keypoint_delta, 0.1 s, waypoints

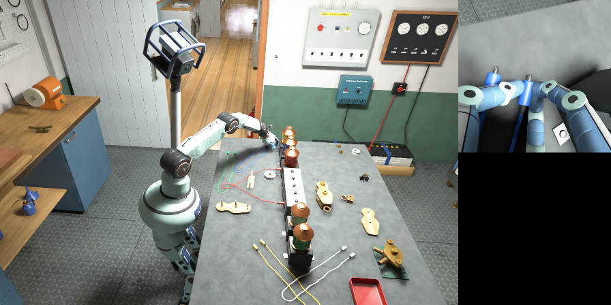R 334 1182 1806, 52 79 33, 57 -3 -82, 6, tips 0 -22 144, 8 -1 147, -1 2 145. Base. Camera 1196, 1 57 82, 100 -1 0

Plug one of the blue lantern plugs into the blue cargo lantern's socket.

R493487500489503512510501480t500521490i467486473m527483475 B500500500
